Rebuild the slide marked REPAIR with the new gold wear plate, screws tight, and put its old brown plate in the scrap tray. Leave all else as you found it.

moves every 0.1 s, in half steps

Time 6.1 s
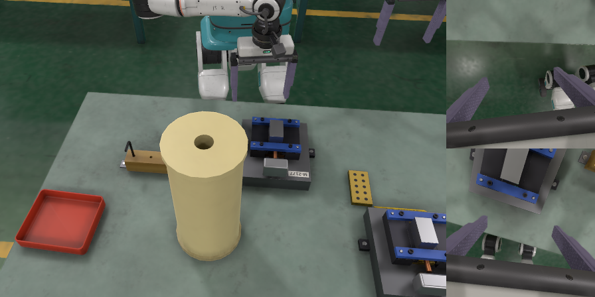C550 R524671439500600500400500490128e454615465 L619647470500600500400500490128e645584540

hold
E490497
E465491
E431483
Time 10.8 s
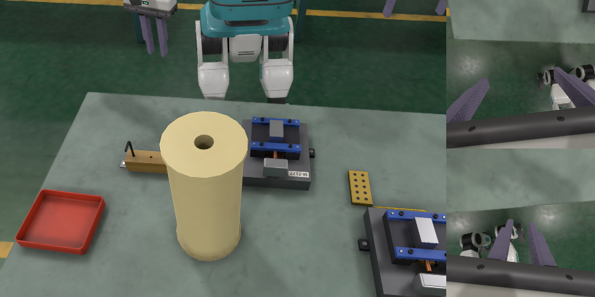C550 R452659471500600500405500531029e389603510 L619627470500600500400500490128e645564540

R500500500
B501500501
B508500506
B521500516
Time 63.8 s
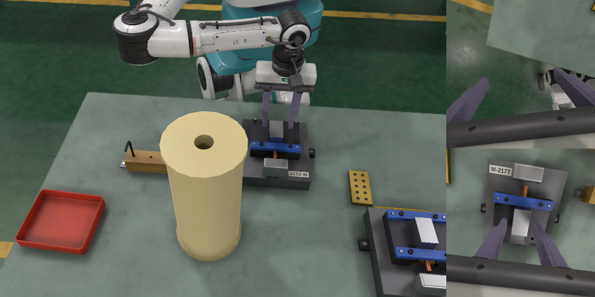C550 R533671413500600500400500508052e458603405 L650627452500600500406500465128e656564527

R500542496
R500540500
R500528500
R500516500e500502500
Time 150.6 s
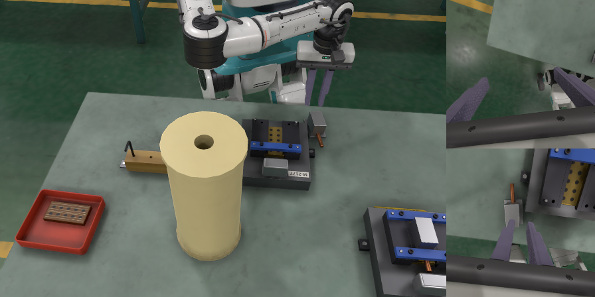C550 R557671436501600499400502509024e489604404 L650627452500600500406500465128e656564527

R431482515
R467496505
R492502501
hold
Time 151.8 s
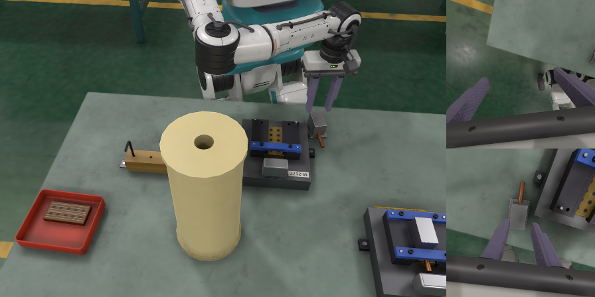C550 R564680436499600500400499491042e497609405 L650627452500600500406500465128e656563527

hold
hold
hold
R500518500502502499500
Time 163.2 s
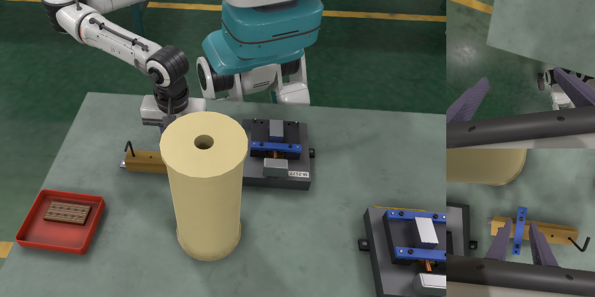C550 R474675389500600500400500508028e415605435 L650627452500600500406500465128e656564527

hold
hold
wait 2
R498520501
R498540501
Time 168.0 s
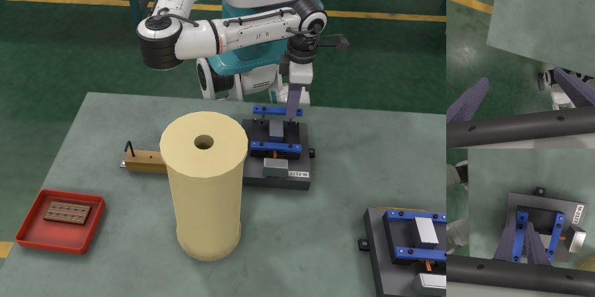C550 R542670423500600500492501400019e470605403 L650627452500600500406500465128e656564527

hold
R498500501
hold
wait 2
R500506500
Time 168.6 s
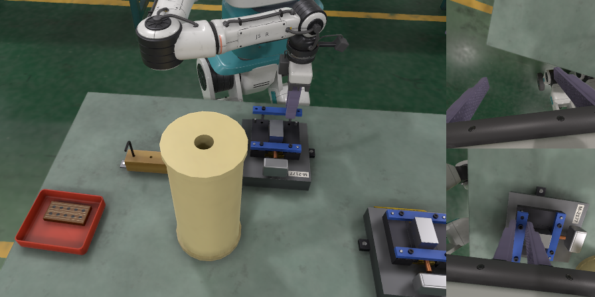C550 R542670423500600500492501400019e469605403 L650627452500600500406500465128e656564527

R500514500
R500518500
R500516500
R500518500
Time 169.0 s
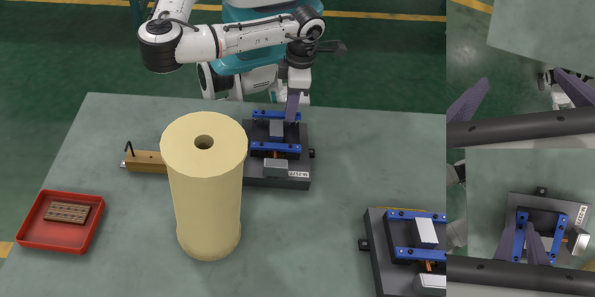C550 R542674423500600501492501400019e469607403 L650627452500600500406500465128e656564527

R500522500
R501526502
R500526500e507506501
R500518500
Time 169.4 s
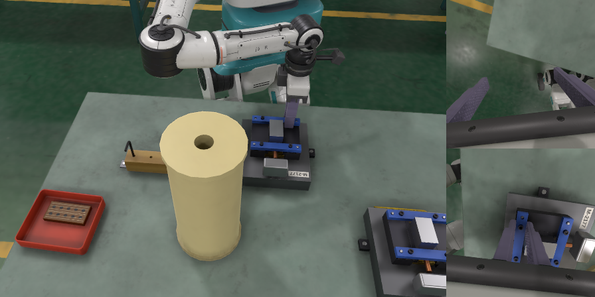C550 R542680424500600501492501400019e470609403 L650627452500600500406500465128e656563527

R500508500
hold
R500502500500500500500
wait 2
R498504501500500500510
R498504501500500500506
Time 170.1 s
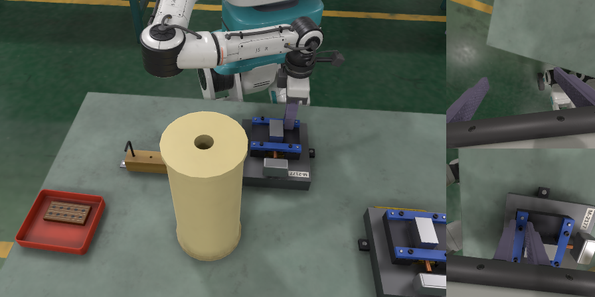C550 R542681424500600500492500400019e470609403 L650627452500600500406500465128e657563527

hold
hold
hold
hold
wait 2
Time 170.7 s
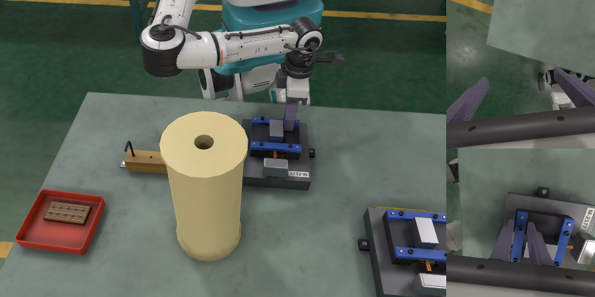C550 R542681423500600500492500400025e470609403 L650627452500600500406500465128e657563527

R501488502
R501478502
R506484500
R510496498
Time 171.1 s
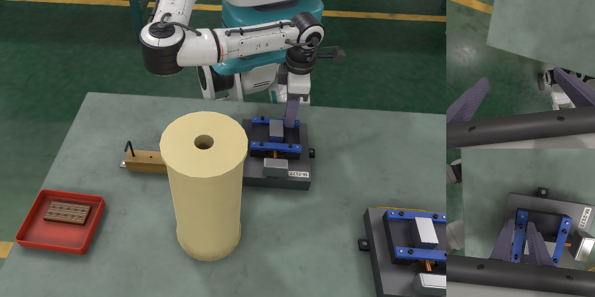C550 R543678424500600500492500400025e470608403 L650627452500600500406500465128e657563527

hold
hold
R500500500500500500490
hold
hold
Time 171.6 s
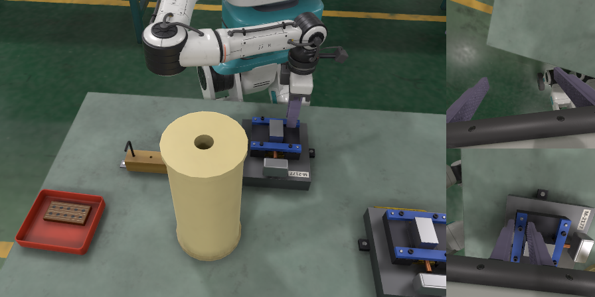C550 R544678423500600500492500400025e471608403 L650627452500600500406500465128e657563527

hold
hold
hold
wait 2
R511502485
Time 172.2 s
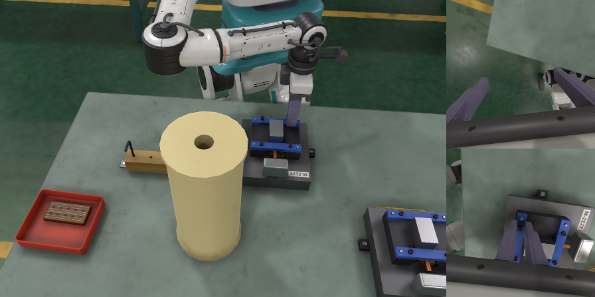C550 R544678423500600500492500400015e471608403 L650627452500600500406500465128e657563527

R521504476
R515502505
R500502532
R478502537
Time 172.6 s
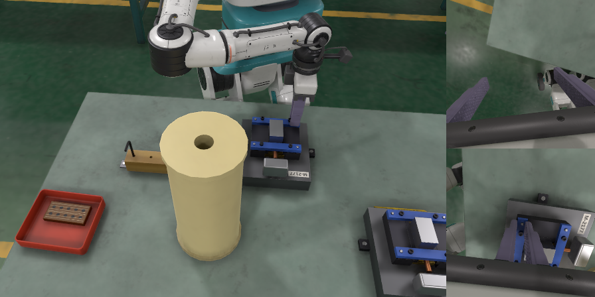C550 R546678424500600499492499400017e474608403 L650627452500600500406500465128e657563527

R463500521
R468500496
R492500469
R520500464
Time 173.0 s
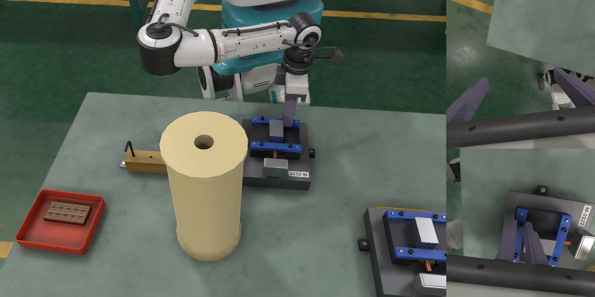C550 R541678423500600500493500400017e469609403 L650627452500600500406500465128e657563527

R537502479
R530500505e529496497
R509500533e519492499
R480500536
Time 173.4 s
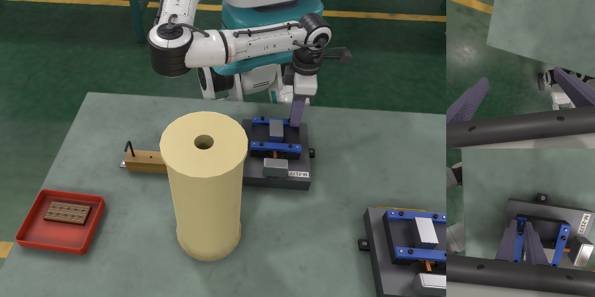C550 R546678424500600500492500400017e474608403 L650627452500600500407500465128e656564527

R463500521
R467500494
R491500467
R520500464
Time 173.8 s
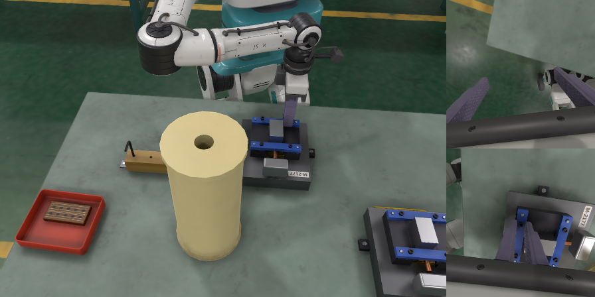C550 R542678423500600501492501400017e469608403 L650627452500600500406500465128e656564527

R535502479
R530500505
R508500531
R480500536
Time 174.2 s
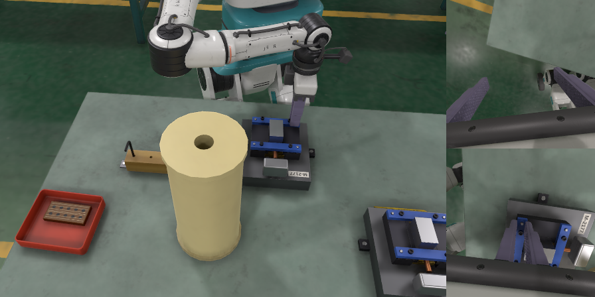C550 R546678424500600501492501400015e474608403 L650627452500600500406500465128e656564527

R463500521
R467500494
R492500469
R520500464
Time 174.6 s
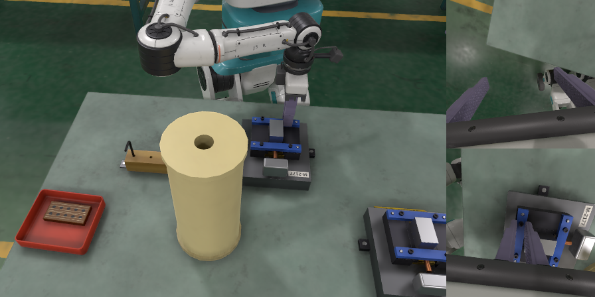C550 R541678423500600500492500400017e469609403 L650627452500600500406500465128e656564527

R537502479e533496497
R530500505e532494498
R507500532e517496499
R480500536e489498500
